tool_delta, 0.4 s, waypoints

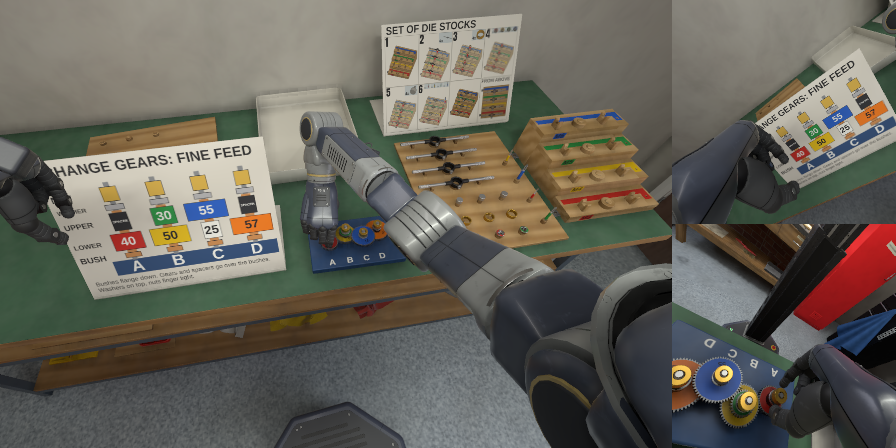R -15 622 410, 0 100 0, -2 0 -100, 14, tips 14 26 124, 15 68 126, 6 43 74, -10 40 66, -22 39 60. L -345 335 240, 0 100 0, 25 0 -97, 14, tips 15 -27 124, 15 -67 126, 7 -44 74, -10 -40 66, -21 -39 59. Base. Head -14 54. Camera 683, 0 81 58, 100 0 0

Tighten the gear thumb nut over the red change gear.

R500500500500500501493t500504500i501493500m500500500r500500499l500500500 L501500500500501499501t500500500i500501500m500501499r500500500l500500499 B500500500
